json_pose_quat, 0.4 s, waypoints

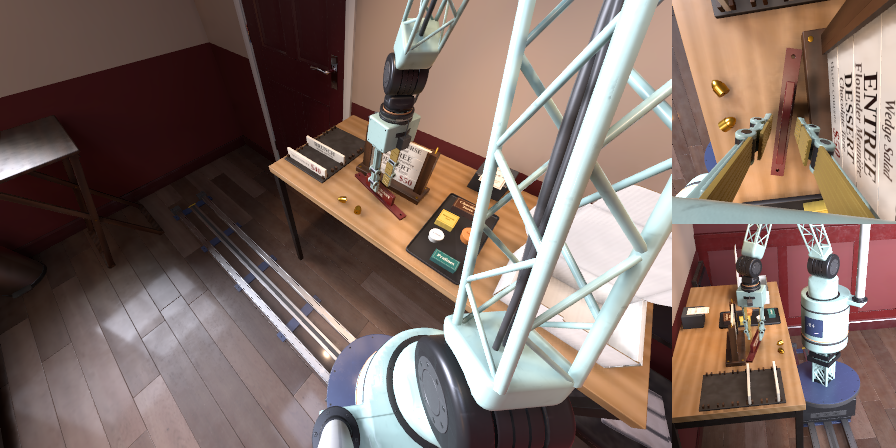R 623 -28 920, 0 0 -100, 43 -90 0, 42. Base. Camera 53 201 1475, 59 -7 -81, -12 -99 0
{"arm": {"position": [0.623, -0.028, 0.920], "rotation": [0.002, -0.975, -0.221, 0.001], "gripper": 0.042}, "base": [0.000, 0.000, 0.000]}

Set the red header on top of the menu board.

{"arm": {"position": [0.623, -0.029, 0.905], "rotation": [0.001, -0.975, -0.223, 0.000]}}
